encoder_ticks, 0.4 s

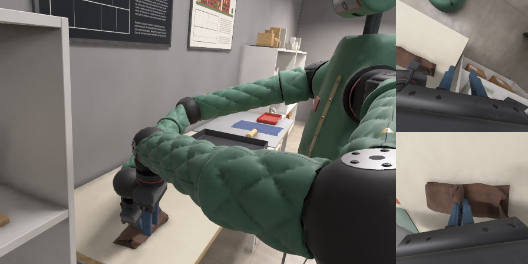R joints 71 12 -99 88 72 -102 93, 687 65 33, -10 -41 -91, 22 88 -42, 5. L joints 85 64 -100 124 -99 76 -126, 613 291 186, -1 -6 -100, 13 99 -6, 35. Torso joints 782. Base. Camera 494 932 618, 3 -96 -28, -99 -6 8
2854,2188,926,3052,2868,887,3109,5,3016,2774,906,3462,926,2918,610,35,782,0,0,2048

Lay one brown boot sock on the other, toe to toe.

2854,2188,926,3051,2869,886,3110,45,3016,2775,906,3461,927,2917,609,36,782,0,0,2048
